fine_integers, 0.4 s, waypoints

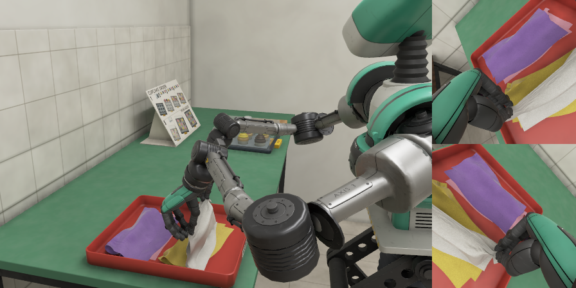R 506 -122 97, -20 1 -98, 97 16 -20, 0, tips 15 37 122, 21 46 124, 5 45 124, -12 47 122, -27 49 109. L 495 77 99, -20 -2 -98, -98 8 20, 0, tips 16 -36 123, 21 -47 125, 4 -45 124, -12 -47 122, -28 -49 109. Base. Camera 245 872 585, 21 -93 -30, -97 -23 2
50646,-12199,9702,-19328,-22611,1855,0,1472,3660,12225,2138,4637,12434,469,4534,12443,-1241,4657,12196,-2749,4894,10942,49472,7666,9857,20201,-21840,-1821,0,1551,-3624,12278,2101,-4709,12459,439,-4473,12398,-1246,-4691,12185,-2802,-4873,10942,0,0,0

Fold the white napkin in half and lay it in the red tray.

52247,-12320,7934,-19673,-23052,1222,0,1936,6638,10713,1842,2694,11379,467,3727,11918,-1241,4655,12198,-2740,4892,10942,51045,7657,7907,20546,-22287,-1177,13,2019,-6893,10584,1792,-2681,11411,532,-3562,11872,-1247,-4686,12185,-2793,-4871,10942,5,-17,-1
